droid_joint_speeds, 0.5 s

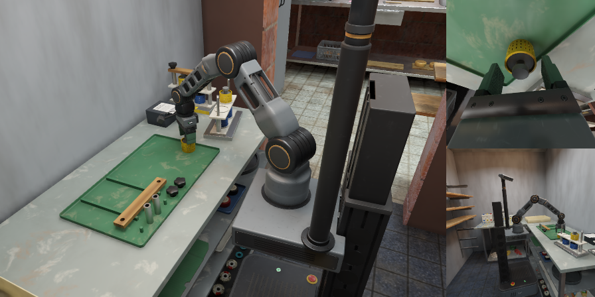R joints 25 38 93 0 49 -72, 510 -214 870, 0 0 -100, 72 -69 0, 70. Torso joints 466. Base. Camera -45 834 1575, 30 -78 -55, -94 -34 -2

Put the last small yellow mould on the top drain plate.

[-0.01, 0.08, 0.02, 0.00, -0.11, 0.01, 0.41, 0.000, 0.000, 0.000, 0.000]
